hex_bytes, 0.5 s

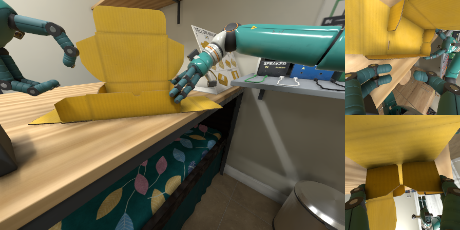R -5 91 378, -76 63 -16, 16 -6 -99, 126, tips 0 -82 142, 12 80 144, -12 81 142. L -211 32 245, 64 73 24, 70 -68 22, 40, tips 0 29 130, 12 -28 131, -12 -28 131. Base. Head -7 25. Camera 978, 0 42 91, 100 0 0

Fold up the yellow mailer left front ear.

8008008008008008000008008008008008008008008008008176A998080587C783ADB800800800800800800800800800800800800800800
